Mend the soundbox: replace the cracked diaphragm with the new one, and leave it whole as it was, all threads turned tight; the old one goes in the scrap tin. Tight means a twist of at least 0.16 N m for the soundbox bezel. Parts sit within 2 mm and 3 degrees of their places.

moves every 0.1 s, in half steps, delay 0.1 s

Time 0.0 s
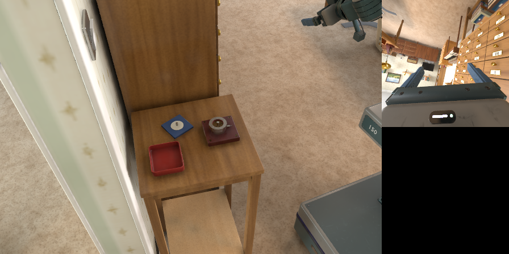C548 R588652504474552581415528455110e675575436

hold
R494502496496504506500
R485506491489512519500
R471512481478524537500
R456516472467538554497
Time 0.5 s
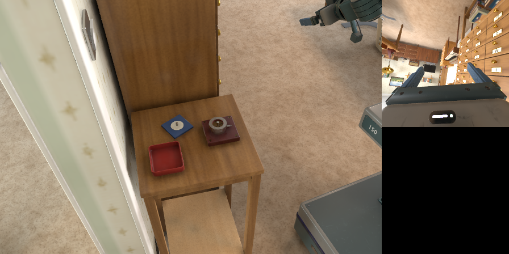C548 R585653502474555579409513461110e672574436

R444520467459548564500
R440522463458554568500
R442522463455558566500
R442522461455560566497
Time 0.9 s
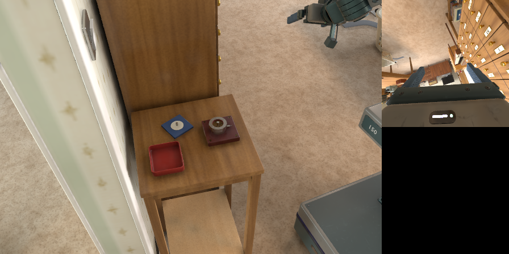C548 R574657495474565571407464499107e662573435

R440522463455562562500
R440522463455564560500
R442520463455566558500
R442520461455568556497
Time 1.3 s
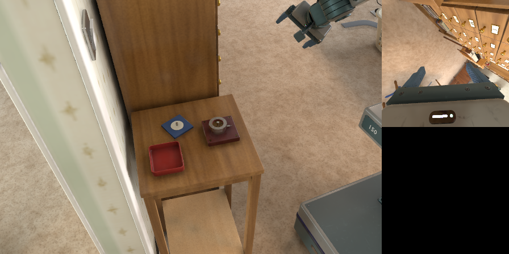C548 R562662487473575560440438551104e651573434

R442520461455570552500
R442522461455574550500
R442522463454574546500
R442520461454576544497
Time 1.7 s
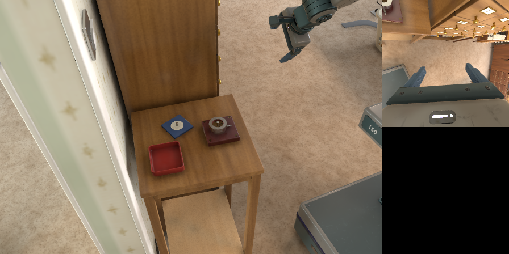C548 R550666480473583549497449586101e641575432

R442520461456578540500
R442520461456580538500
R442520461456580536500
R442520463454580534497
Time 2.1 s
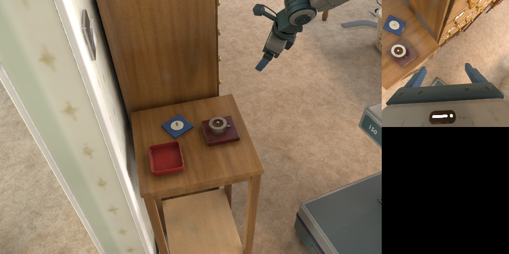C548 R539670472474589536555483582098e630577431

R442520463454582530500
R442520463455584526500
R442522461457586520500
R444524461457586518497
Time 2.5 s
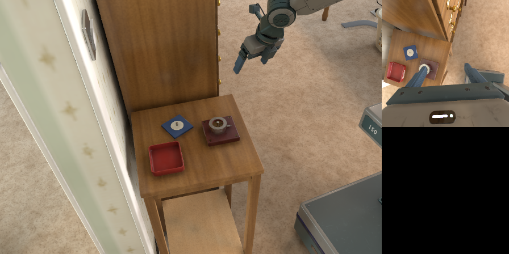C548 R527674464474594523591516537095e619582429

R446526465459588514500
R448528467460588510500
R448532465464590506500
R450536467466592502497
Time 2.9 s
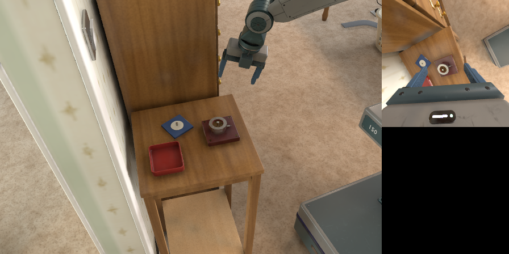C548 R517680457478597511593524472092e607588426

R452538468470592498500
R454542470472592495500
R456546470478594491500
R460548472481594489497
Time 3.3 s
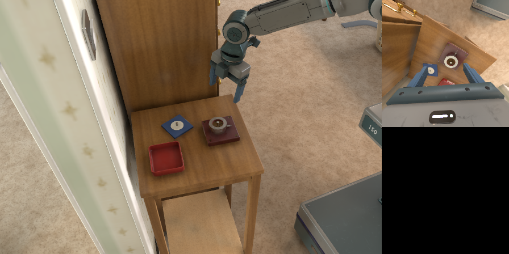C548 R507688450487599503556510418089e593600421

R463548474485590487500
R467546478489582487500
R475538483493564488500
R485528489497544490500
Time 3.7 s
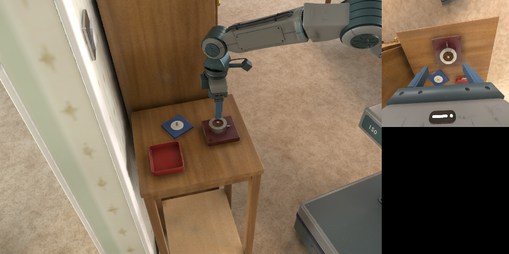C548 R501697445497600500504500400086e582613417

R494514494500524494500
R498506498500510498500
hold
hold
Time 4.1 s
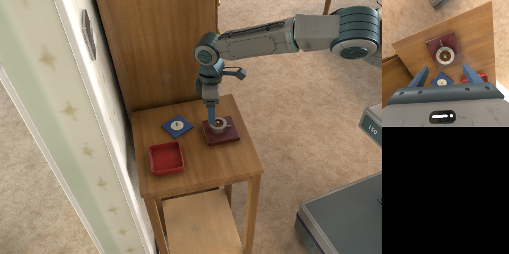C548 R500699445500600500493500400086e580616417

hold
hold
R504508500
R510518499500500500497
R516536497
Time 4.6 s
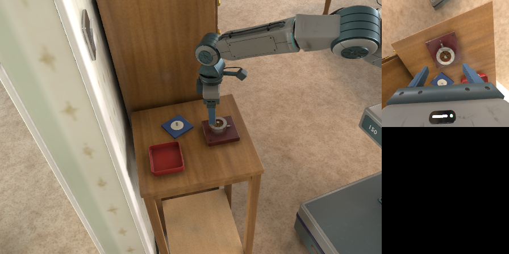C548 R501701445500600500493500400083e580616417

R520548497500500500495
R518554497
R510550497
R504536500
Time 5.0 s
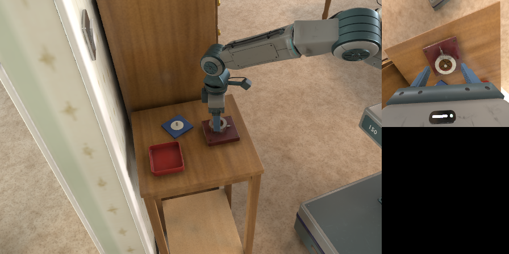C548 R504711444500600500493500400078e579617415

R500524500
R500510500
R500504500500500500497
R500500500500500500497
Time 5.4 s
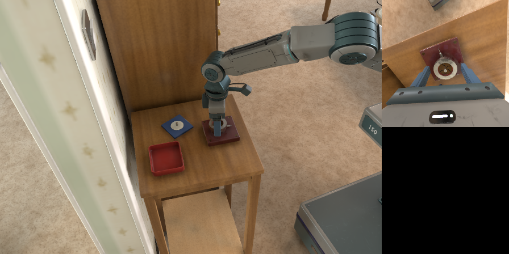C548 R504714444500600500493500400075e578619415

R500500500500500500471
hold
hold
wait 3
R500500500500476500500
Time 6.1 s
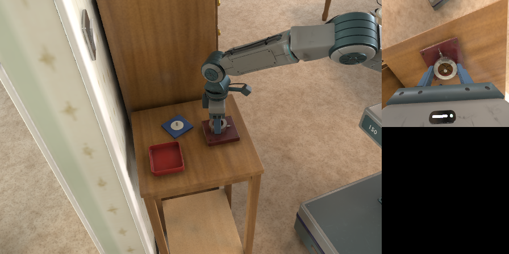C548 R504714444500600500493500400056e578619415

R500500500500450500500
R500500500500418500500
R500500500500396500500
R500500500500384500500
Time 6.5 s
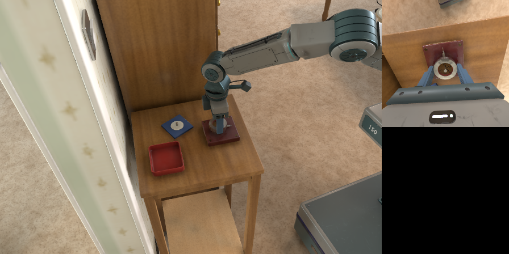C548 R504714444500600500532500405056e579617419

R500500500500382500500
R500500500500382500500
R500500500500384500500
R500500500500384500500
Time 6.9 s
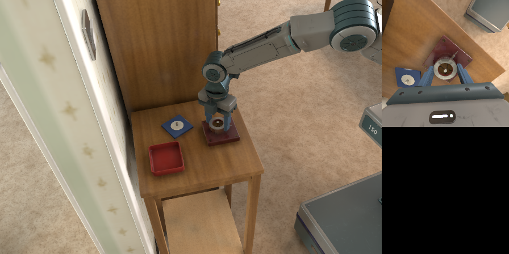C548 R504714444500600500591500458056e580615425

R500500500500382500500
R500500500500382500500
R500500500500382500500
R500500500500382500500
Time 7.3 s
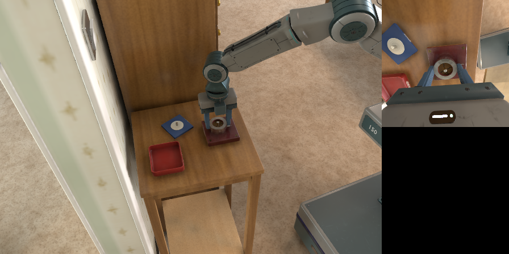C548 R504714444500600500593500537056e581613432

R500500500500382498500
R500500500500384498500
R500500500500384498500
R500500500500384500500e502502540
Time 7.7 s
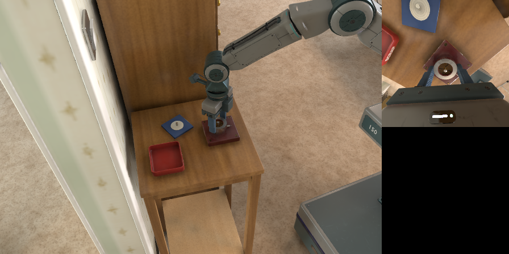C548 R504714444500600500537500593056e581613439

R498500500500382500500
R498500500502382500500
R498500498502382500500
R498500498500382500500
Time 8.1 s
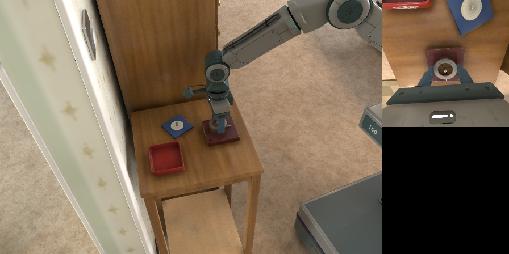C548 R504714444500600500458500591056e582614446

R498502498500382500500
R498502498500384500500
R498502498500384500500
R498502498500382500500
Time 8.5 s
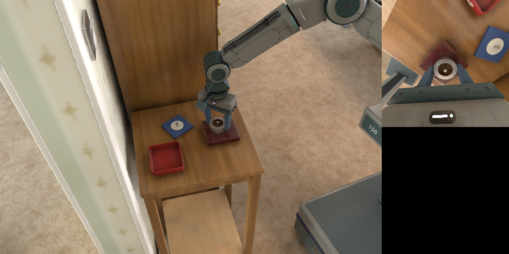C548 R504714444500600500405500532056e582615452

R500502498500382500500
R500502498498382500500
R500502498498384500500e502518540
R500502498498382500500
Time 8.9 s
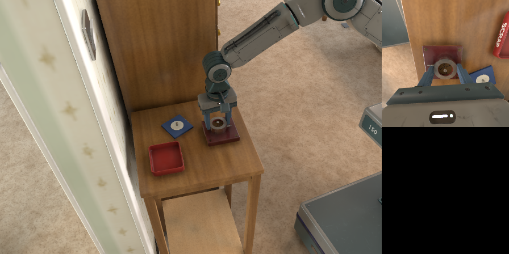C548 R504714444500600500412500453056e583618459

R500502498500382500500
R500502498500382500500
R500502498500386498500
R500502498500406498500
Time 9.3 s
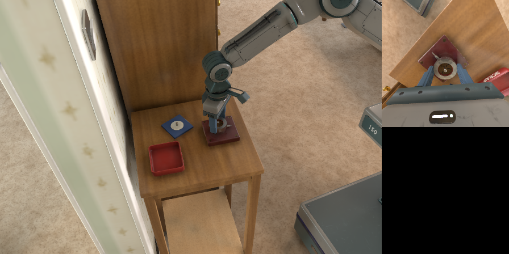C548 R504713444499600500474500404056e583621465

R500502498500430500500
R498502498500462500500
R498502498500484500500
hold
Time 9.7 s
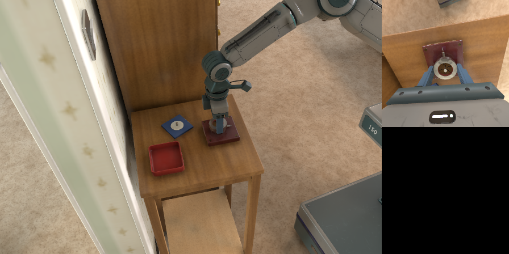C548 R504713444500600500515500401056e583623468

hold
R500500500500500500500
hold
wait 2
R500502498500524500512
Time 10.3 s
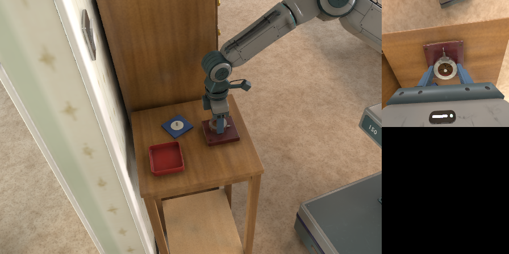C548 R504713444500600500516500401056e583623468

R500502498500552500500
R500502498500582500500
R500500500500602500500
R500498500500614500500
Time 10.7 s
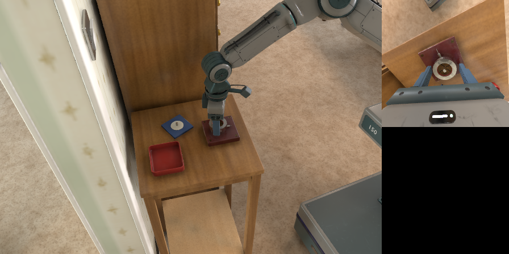C548 R504714444500600500467500406068e583620464

R498498500500618500500
R500500500500618500500
R500500502500618500500
R500500500502616500500
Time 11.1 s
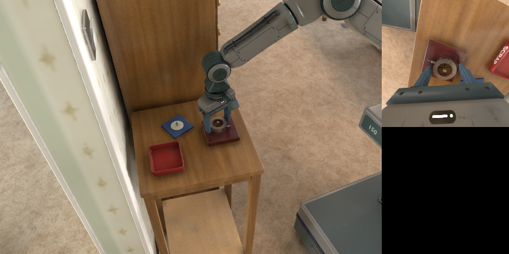C548 R504714444500600499409500459068e582617457

R500500500502618500500
R500498498500618500500
R502500500500618500500
R500500502500616500500e499492474
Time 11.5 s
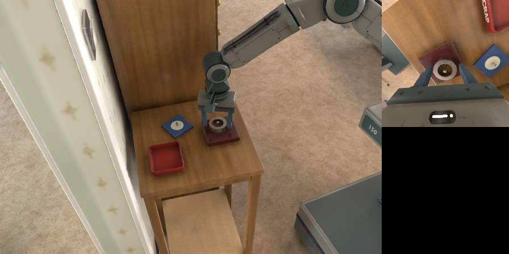C548 R504714444500600500408500538068e582615450

R500500500500616500500
R500498500500618500500
R500500500500618500500
R500500500500616500500
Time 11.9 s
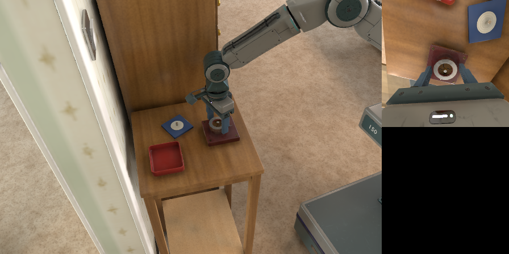C548 R504714444500600500464500593068e581613444

R500500500500616500500
R502498500500618500500
R500500500500618500500
R500500500500618500500
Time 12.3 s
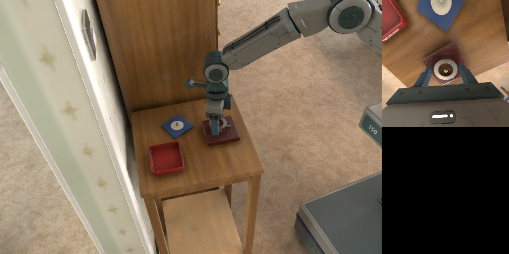C548 R504714444500600500543500590068e581613437

R500500500500616500500
R500500498500616500500
R502500500500616500500
R500500500500618500500
